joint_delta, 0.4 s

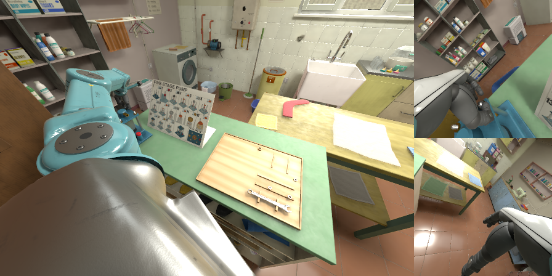R joints 94 102 -81 129 -110 70 -135, 372 -450 1142, 0 0 -100, 97 -24 0, 96, tips 15 -12 123, 21 106 124, 4 106 125. L joints 89 93 -116 36 82 -52 64, 135 894 1018, 0 -1 -100, 34 -94 1, 10, tips 17 -29 106, 18 -65 107, 6 -43 74. Torso joints 397. Base. Head 53 45. Camera 91 65 1457, 43 57 -70, 80 -60 0

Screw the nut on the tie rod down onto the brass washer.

R499496499497499500500500 L495550554591417475551499t500500499i500501500m500500499 B500500500
